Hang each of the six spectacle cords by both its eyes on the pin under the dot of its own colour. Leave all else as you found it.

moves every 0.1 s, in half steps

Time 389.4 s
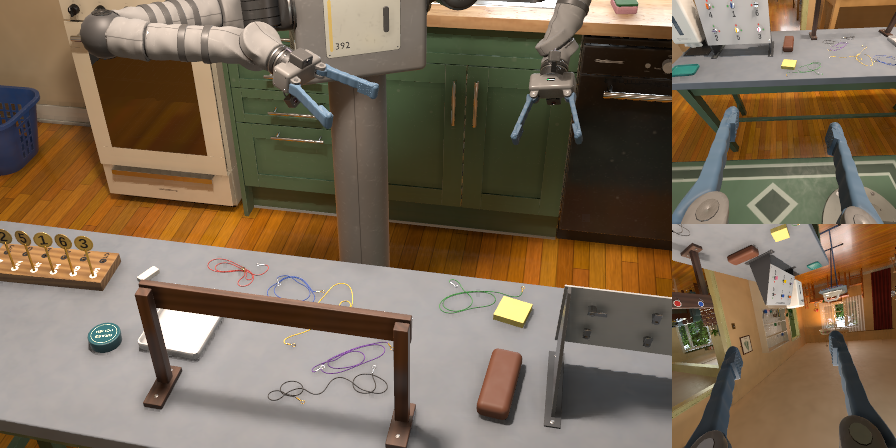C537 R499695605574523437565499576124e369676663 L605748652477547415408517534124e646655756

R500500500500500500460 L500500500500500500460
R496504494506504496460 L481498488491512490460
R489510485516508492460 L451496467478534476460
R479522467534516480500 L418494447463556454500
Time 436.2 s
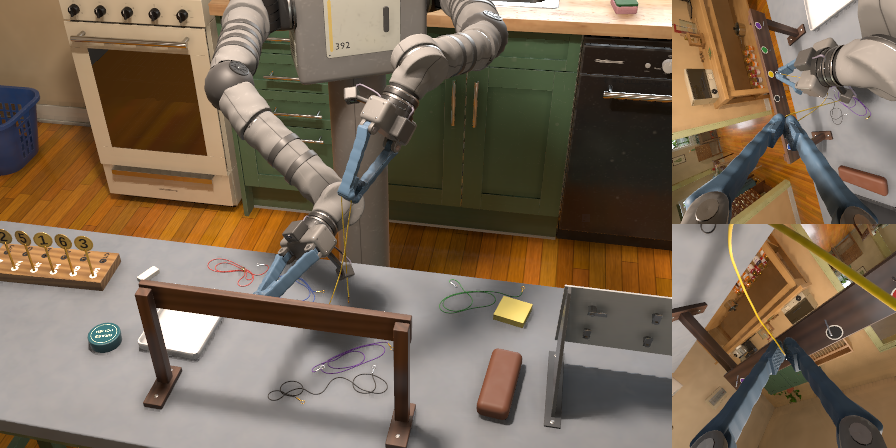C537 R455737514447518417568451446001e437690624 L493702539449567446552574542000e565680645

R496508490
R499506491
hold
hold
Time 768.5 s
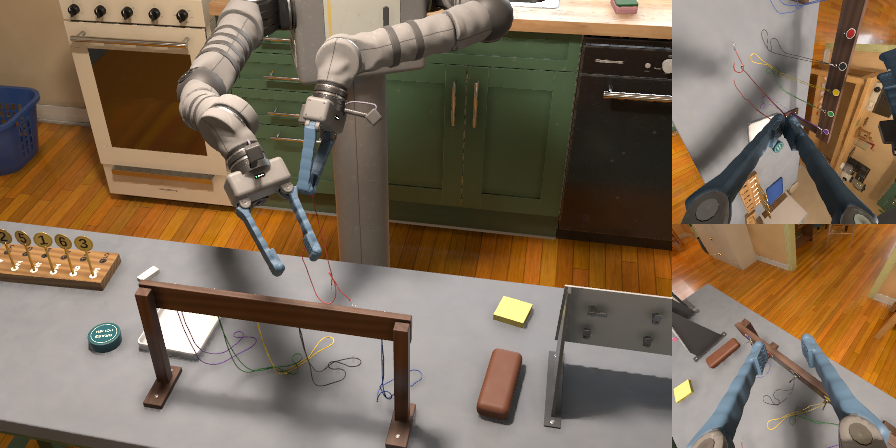C537 R473708505541559430414500449050e422694626 L476718569470573439468432434000e570670647

L615444446489510506500e603500517
L620446444489510506500e600504519
L620446444489510506500e595508522
L620446444489510506500e588514523
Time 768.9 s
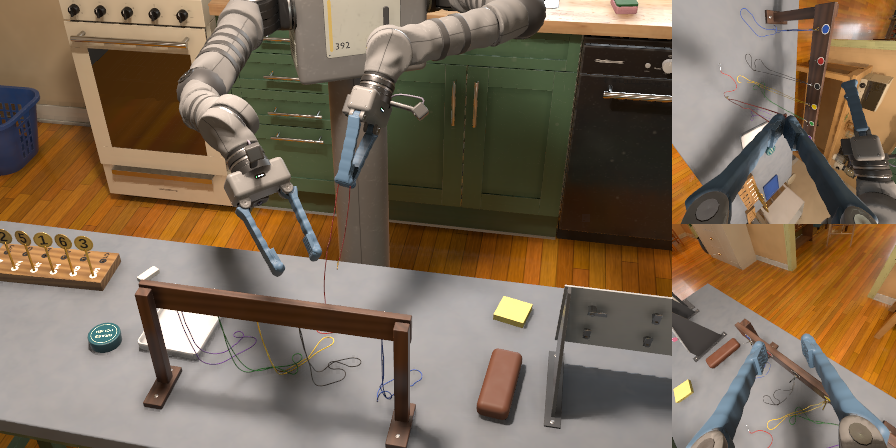C537 R473708505541559430414500449050e422694626 L495709560464568437466427440000e586671650

L620446444488510508500e581518524
L619446443488510508500
L618448445488510508500
L604450452489510506500
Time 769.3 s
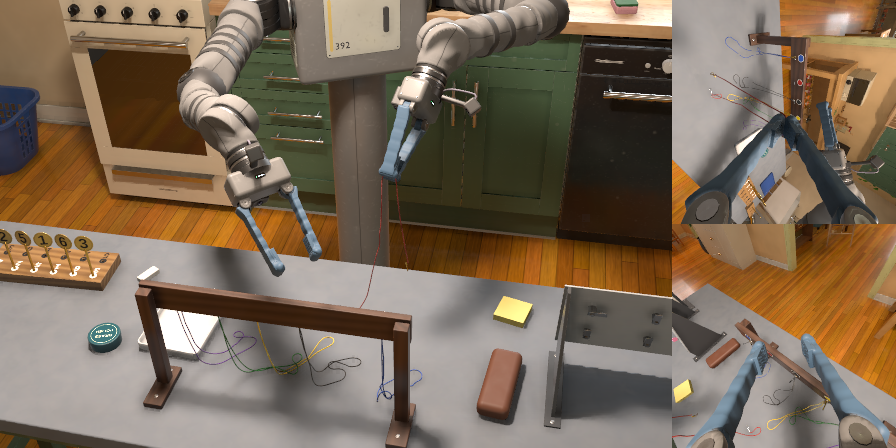C537 R474708505541559430414500449050e422694626 L514700551457563435466422447000e598674653

L588452460491508505500
L559456472
L535460484495502502500
L514464493
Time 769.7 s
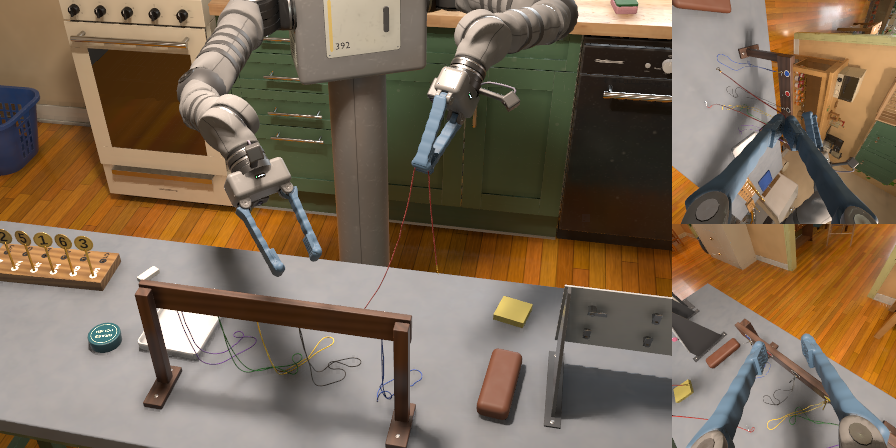C537 R474708504541559430414500449050e422694626 L526693545454559434466420451000e602675655

L505466498
L503468499500500500500
L500468500
L500466500
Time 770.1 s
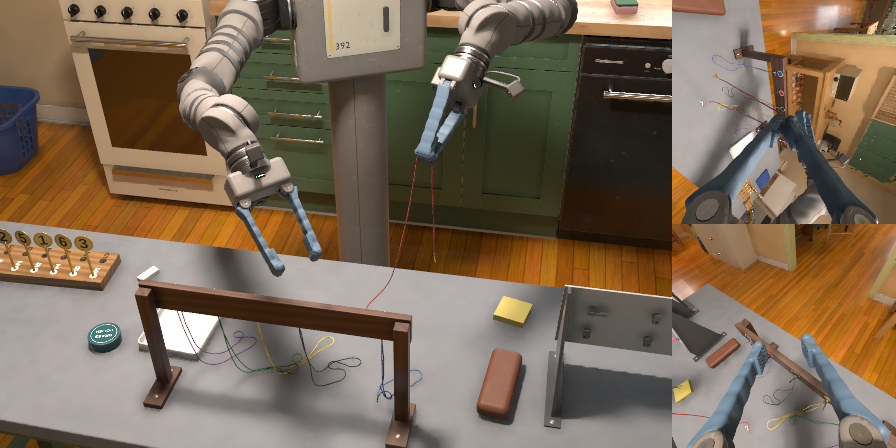C537 R474708504541559430414500449050e422694626 L527688545453559434466419452000e602673655

L498466499
L500466500
L500468500
L500468500
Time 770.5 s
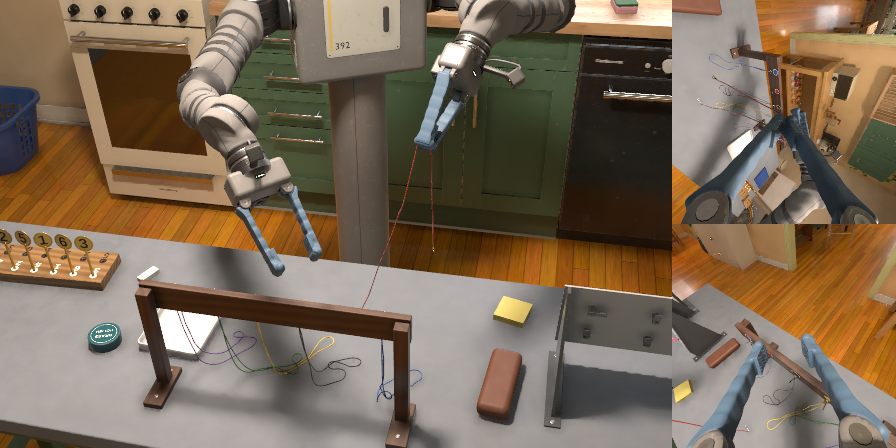C537 R474708504541559430414500449050e422694626 L526682545453559434466419452000e600670655

L500466500e491476501
L500464500e490474503
R501500503 L500460500
R510504513500502500500 L500450500
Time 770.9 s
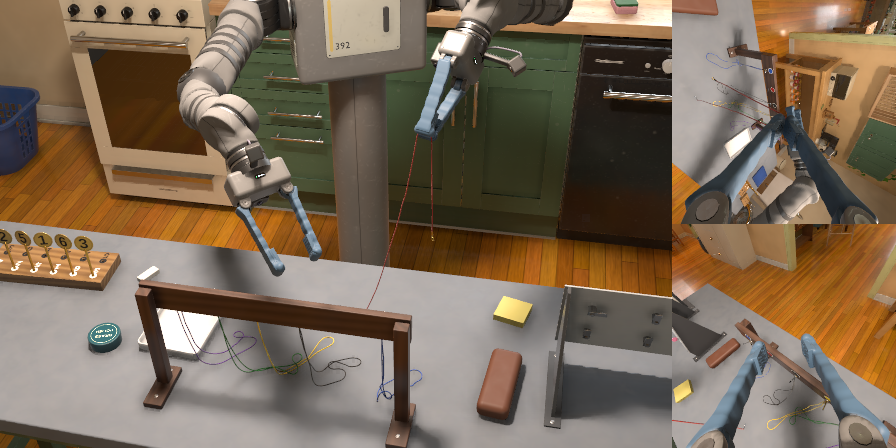C537 R474708505541559430414500449050e422694626 L526677545453559434466419452000e598666655

R521510528 L500438500
R541516553502506501500e458522513 L500428500
R559524578504510502500 L500418500
R576528598506512502500 L500416500
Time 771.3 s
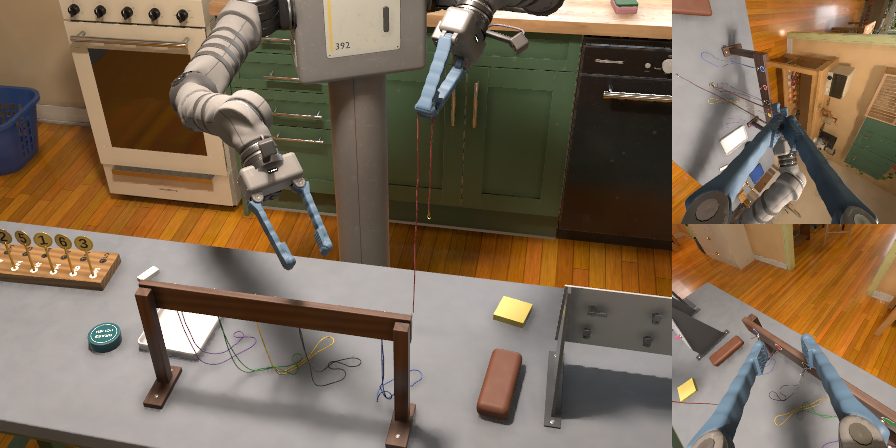C537 R479710511539559429412500452050e417697628 L526665545453559434466419452000e594661655

R583532610506512502500 L500420500
R584538612506512502500 L500436500
R583544610506512502500 L500450500
R580558604507514503500 L500472500
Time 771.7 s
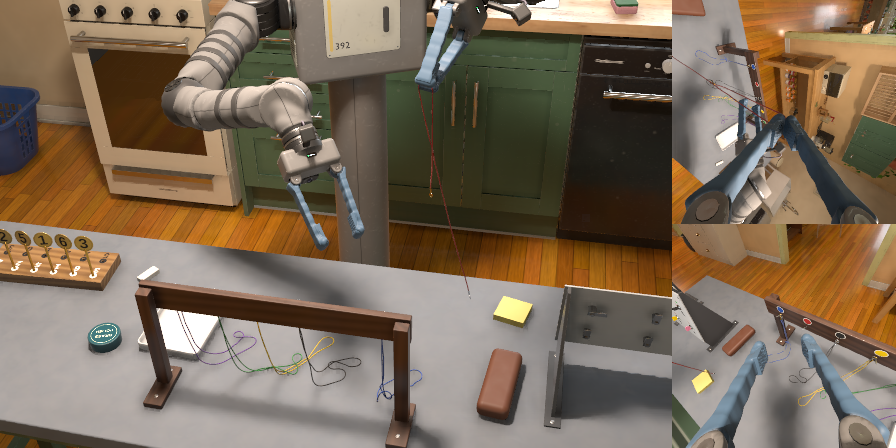C537 R492715529532562428409500459050e413701630 L526654545453559434466419452000e588655655

R576574598507514503500
R573588591507516503500
R567598584508516501500
R571600579508516501500
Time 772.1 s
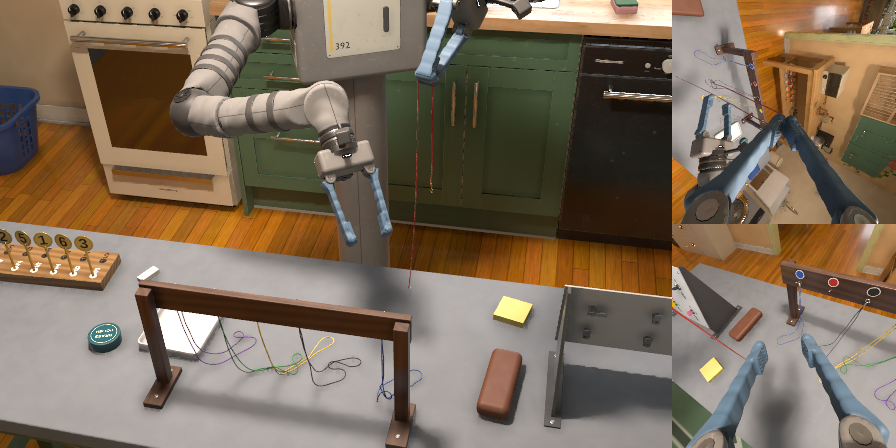C537 R503726543526564428406500466050e417708630 L527652545453559434466419452000e587654655

R576598572508516501500 L500500500
R587588562507516503500e581538492
R592574549507514503500e593528490
R583554534506512502500
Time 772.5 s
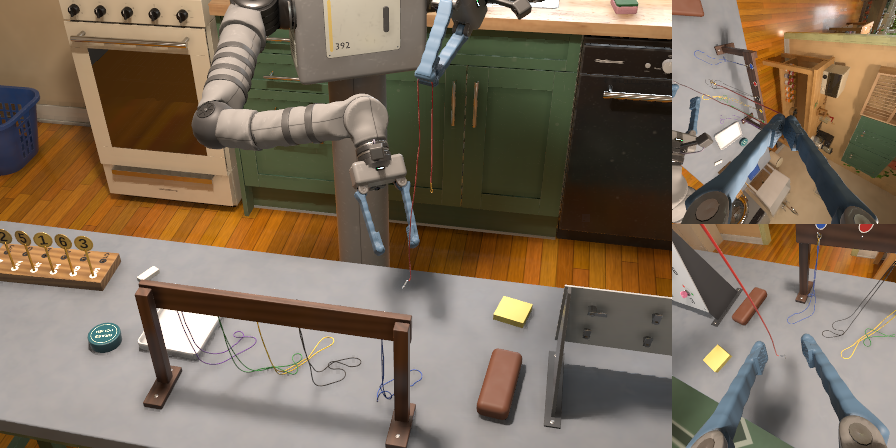C537 R515742554519567429403500474050e428715629 L526652545453559434466419452000e587654655

R564538524504508502500
R538522513502506501500
hold
hold
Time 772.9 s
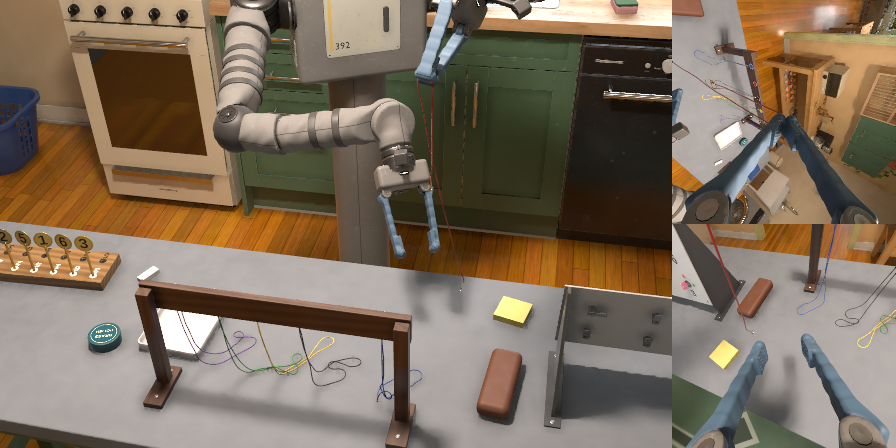C537 R525748558515569429402500479050e437717629 L526652545453559434466419452000e587654655

hold
hold
hold
hold
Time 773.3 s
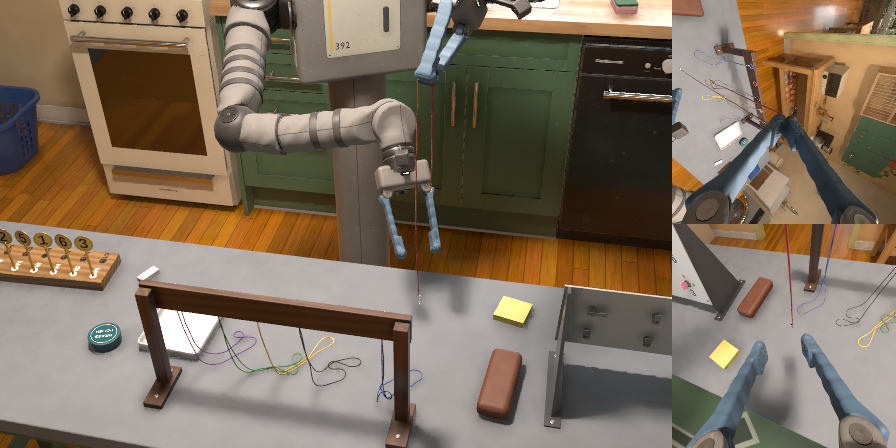C537 R526748558515569429402500479050e437717629 L526652545453559434466419452000e587654655

R502500501
hold
hold
hold
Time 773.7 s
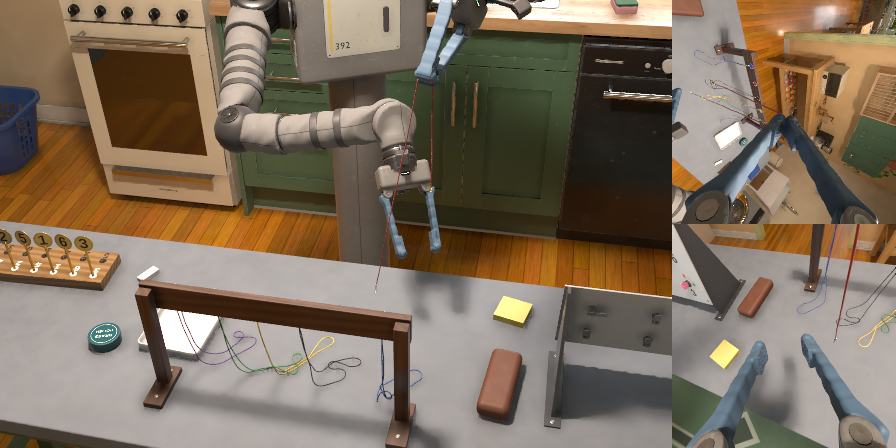C537 R526748558515569429402500479050e438717629 L526652545453559434466419452000e587654655

hold
hold
hold
hold
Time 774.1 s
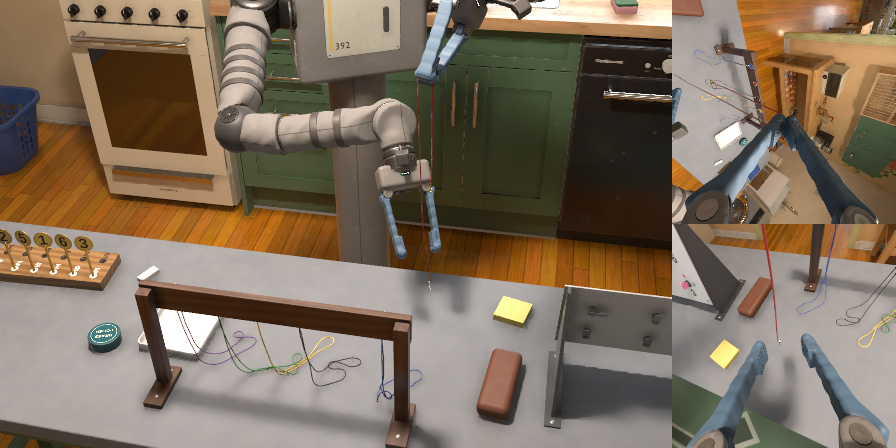C537 R526748558515569429402500479050e438717629 L526652545453559434466419452000e587654655

hold
hold
hold
hold
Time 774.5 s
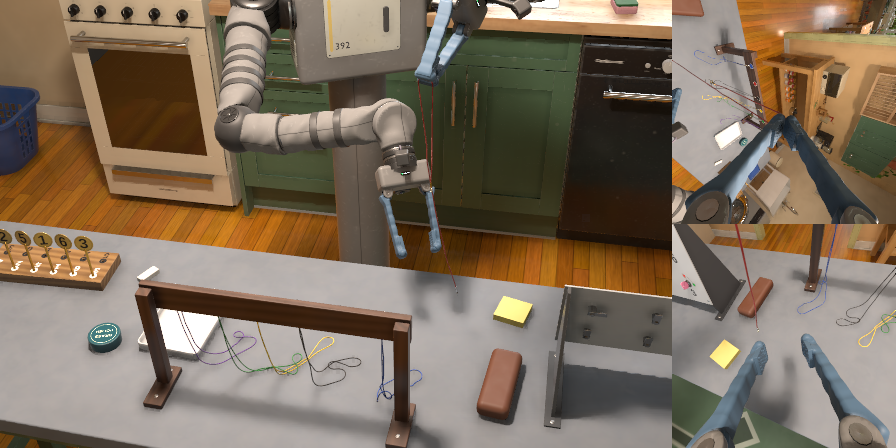C537 R526748558515569429402500479050e438717629 L526652545453559434466419452000e587654655

hold
hold
hold
hold
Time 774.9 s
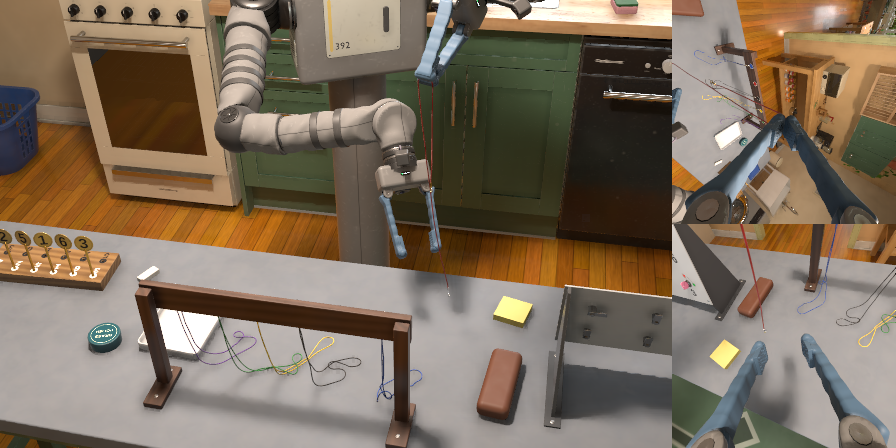C537 R526748558515569429402500479050e438717629 L526652545453559434466419452000e587654655

hold
hold
hold
hold
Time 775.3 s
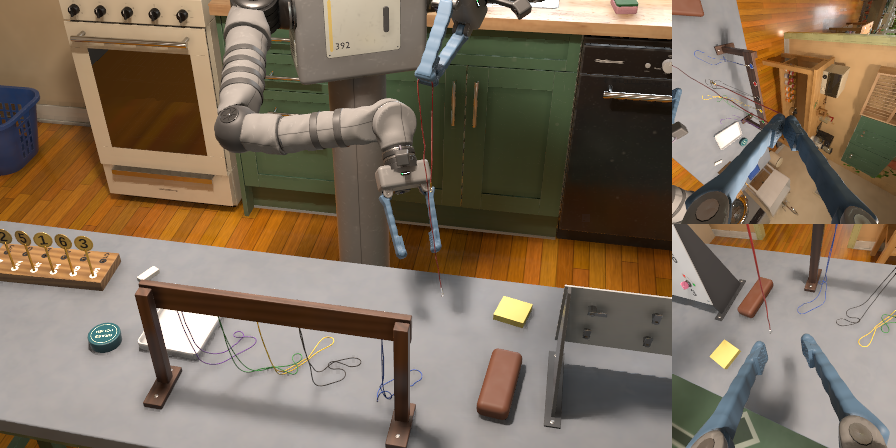C537 R526748558515569429402500479050e438717629 L526652545453559434466419452000e587654655

hold
hold
hold
hold
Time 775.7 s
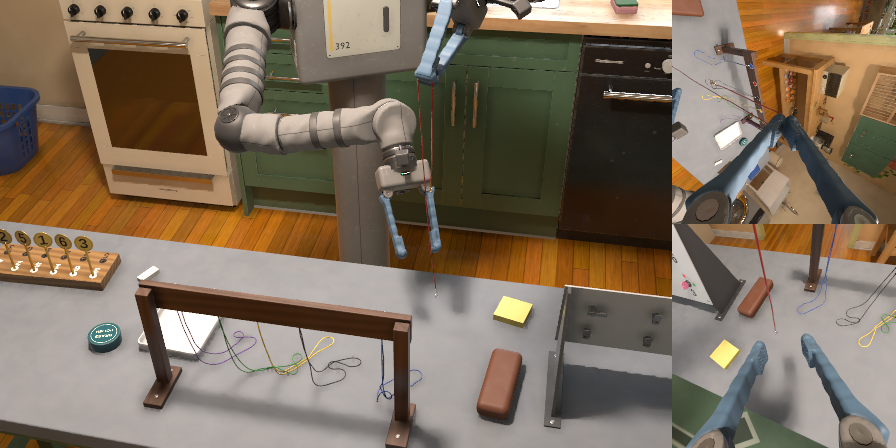C537 R526748558515569429402500479050e438717629 L526652545453559434466419452000e587654655

hold
hold
hold
hold
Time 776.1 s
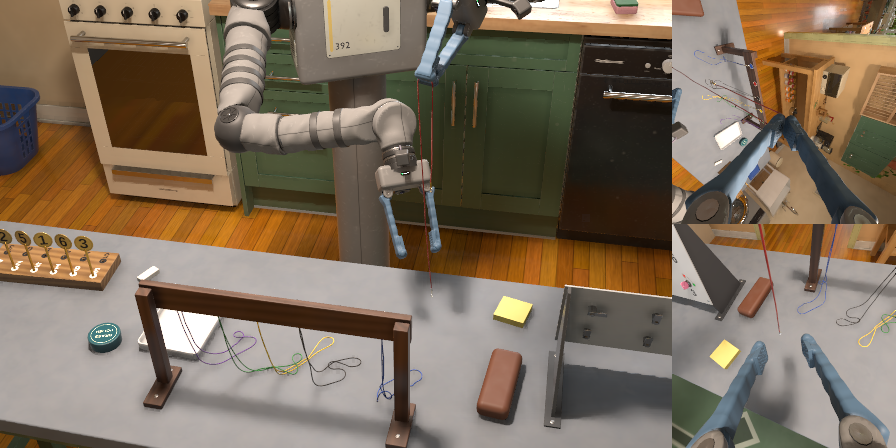C537 R526748558515569429402500479050e438717629 L526652545453559434466419452000e587654655

hold
hold
hold
hold
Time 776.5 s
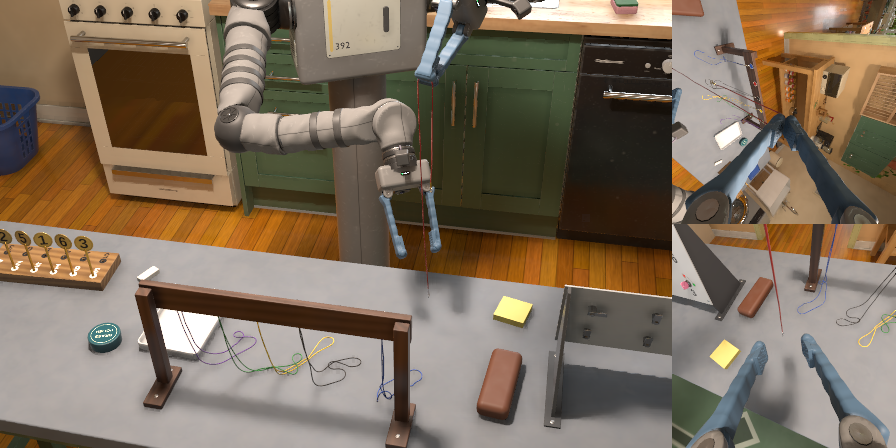C537 R526748558515569429402500479050e438717629 L526652545453559434466419452000e587654655

hold
hold
hold
hold
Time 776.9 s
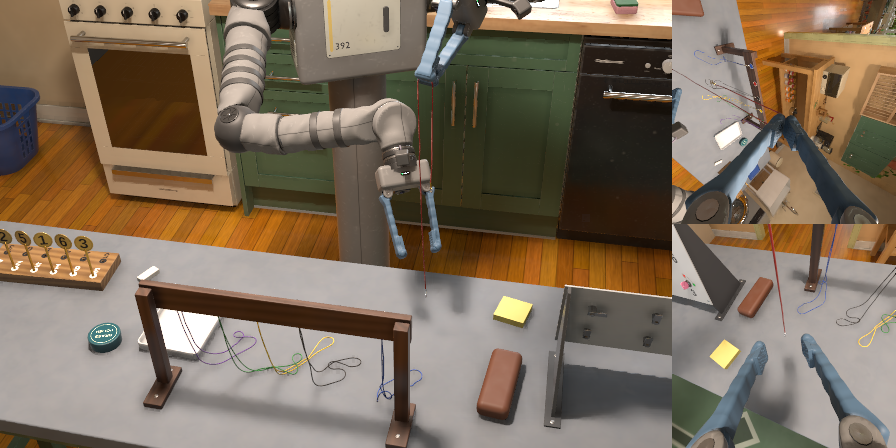C537 R526748558515569429402500479050e438717629 L526652545453559434466419452000e587654655

hold
hold
hold
hold
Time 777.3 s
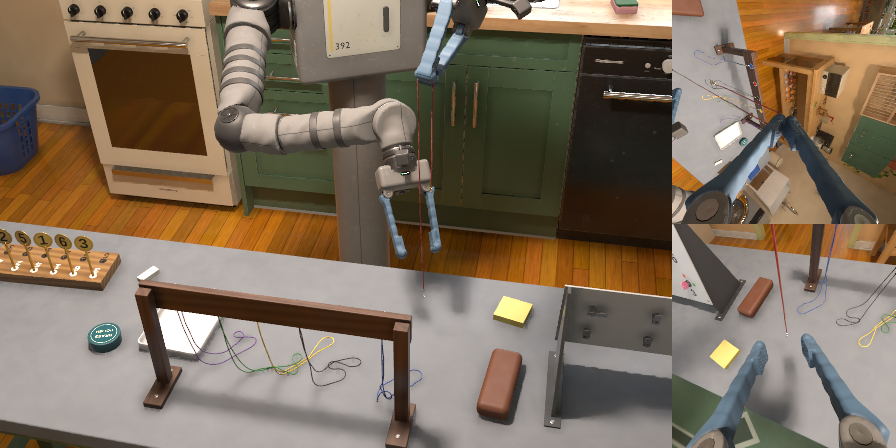C537 R526748558515569429402500479050e438717629 L526652545453559434466419452000e587654655

hold
hold
hold
hold
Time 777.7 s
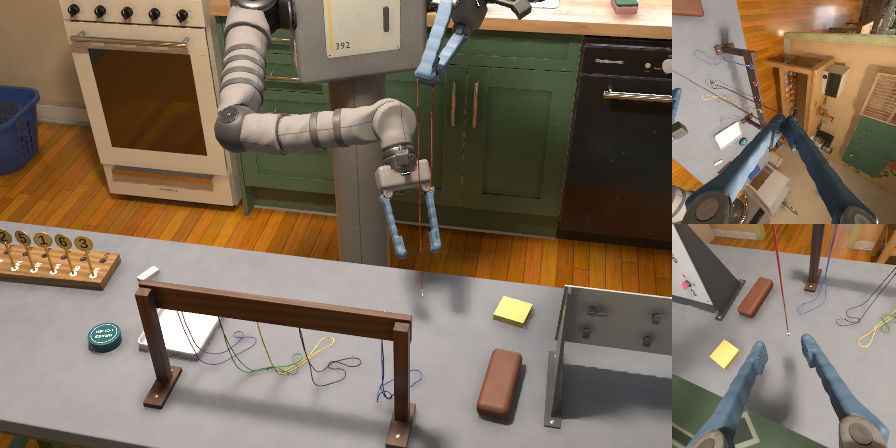C537 R526748558515569429402500479050e438717629 L526652545453559434466419452000e587654655

hold
hold
hold
hold
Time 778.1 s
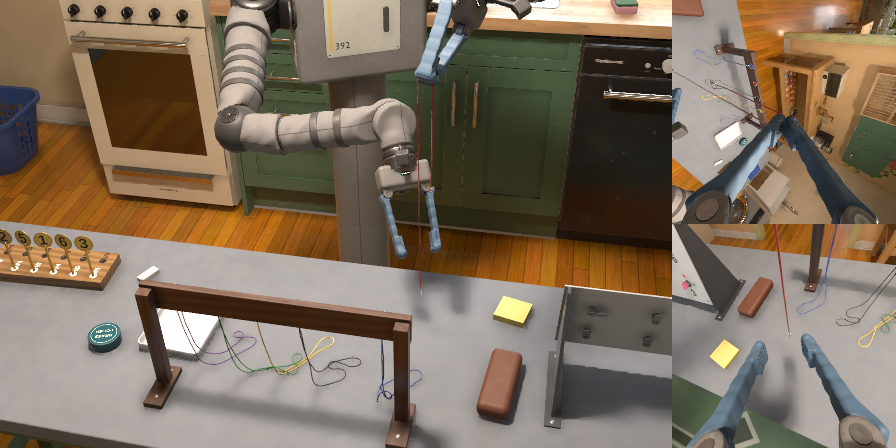C537 R526748558515569429402500479050e438717629 L526652545453559434466419452000e587654655

hold
hold
hold
hold
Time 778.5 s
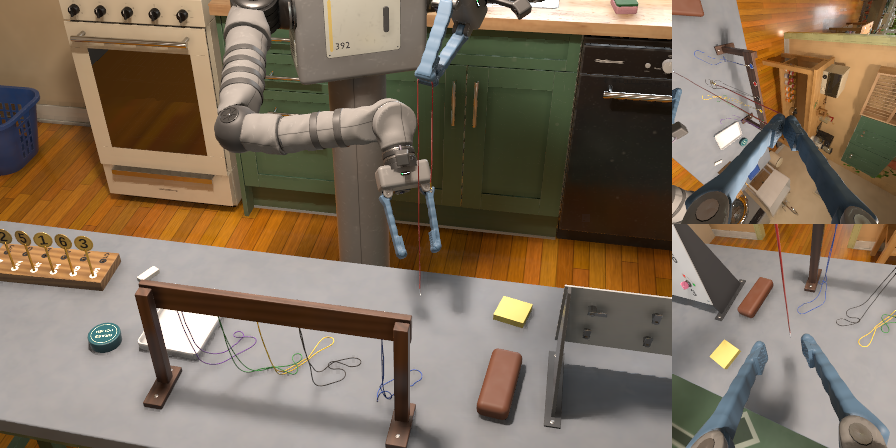C537 R526748558515569429402500479050e438717629 L526652545453559434466419452000e587654655

hold
hold
hold
hold
